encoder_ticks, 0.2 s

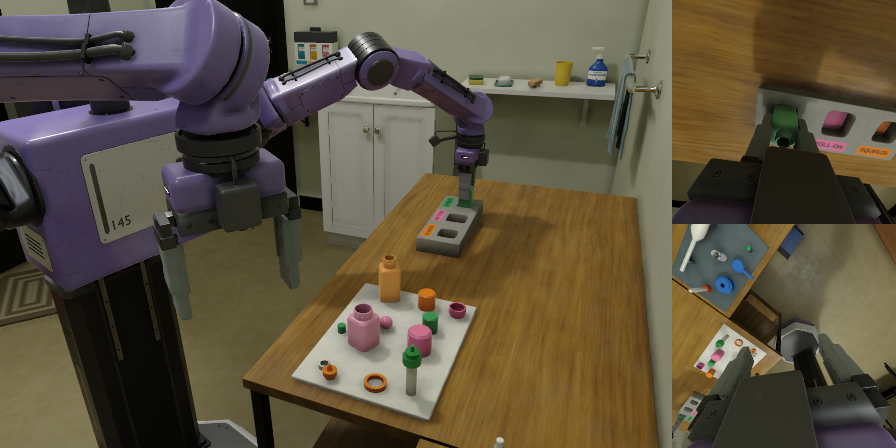R joints 138 20 50 72 102 110 -159, 556 -150 329, 0 0 -100, -36 -93 0, 94. L joints 130 45 -55 63 45 -70 -42, 301 759 71, 0 0 -100, 28 -96 0, 34. Torso joints 686. Base. Camera 921 -404 595, -62 66 -43, 74 67 -3
3618,2278,2618,2863,3208,3296,233,94,3523,2560,1422,2760,2558,1254,1569,34,686,0,0,2048

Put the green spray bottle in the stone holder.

3618,2278,2618,2864,3208,3296,234,94,3523,2560,1423,2760,2558,1254,1570,49,686,0,0,2048
